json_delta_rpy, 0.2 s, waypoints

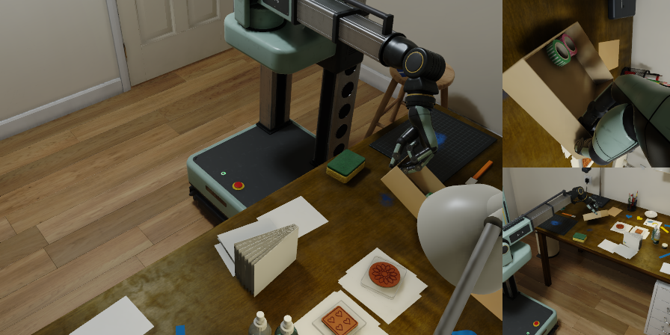R 311 776 158, 75 -14 -65, -15 92 -37, 0, tips 15 39 124, 24 51 125, 5 52 125, -10 43 56. Camera 1136 1252 927, -48 -58 -65, -77 64 0

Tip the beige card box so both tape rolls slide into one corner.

{"arm": {"position": {"x": 6.0, "y": 21.4, "z": 10.5}, "rotation": {"roll": -9.4, "pitch": 4.1, "yaw": -3.4}, "thumb": {"thumb_x": 2.0, "thumb_y": 17.8, "thumb_z": -6.5}, "index": {"index_x": -3.0, "index_y": -9.6, "index_z": -4.0}, "middle": {"middle_x": -0.1, "middle_y": -7.6, "middle_z": -3.9}, "ring": {"ring_x": 0.0, "ring_y": 0.0, "ring_z": -0.1}}}
